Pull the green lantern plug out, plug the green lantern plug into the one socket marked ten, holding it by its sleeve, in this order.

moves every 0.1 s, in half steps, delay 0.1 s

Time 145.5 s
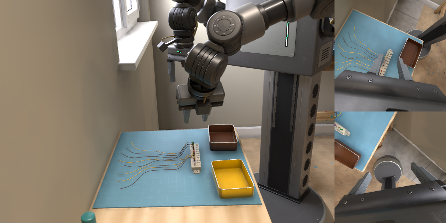C523 R508585504500600500428500570110e480489550 L511590442492584554599500515040e585512429

hold
hold
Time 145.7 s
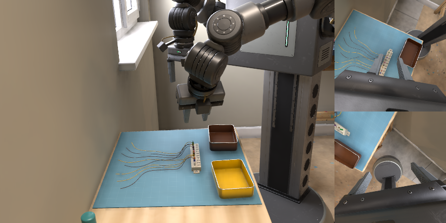C523 R508585504500600500428500570110e480489550 L511590442492584554599500515040e585512429

hold
hold
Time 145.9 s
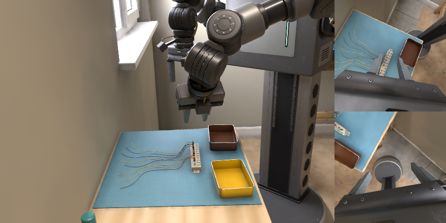C523 R508585504500600500428500570110e480489550 L511590442492584554599500515040e585512429

hold
hold
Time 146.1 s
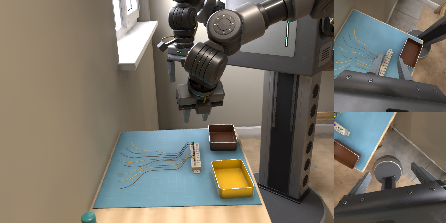C523 R508585504500600500428500570110e480489550 L511590442492584554599500515040e585512429

hold
hold
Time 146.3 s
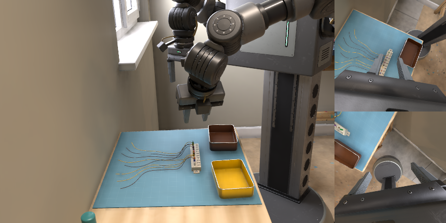C523 R508585504500600500428500570110e480489550 L511590442492584554599500515040e585512429

done
